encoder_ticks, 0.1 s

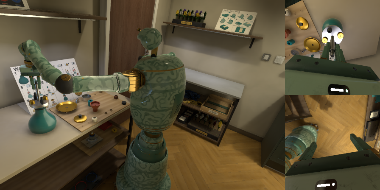R joints 92 14 87 122 52 122 2, 192 -568 175, 0 0 -100, 0 -100 0, 110. L joints 95 62 -61 70 138 -146 -148, 522 511 277, 0 0 -100, 53 85 0, 17. Torso joints 276. Base. Camera -384 918 716, 44 -78 -44, -83 -54 13
3089,2213,3039,3431,2643,3438,2074,110,3131,2756,1348,2843,3614,386,360,17,276,0,0,2048

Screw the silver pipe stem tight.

3089,2212,3039,3432,2643,3438,2075,110,3133,2757,1349,2844,3610,388,363,29,276,0,0,2048
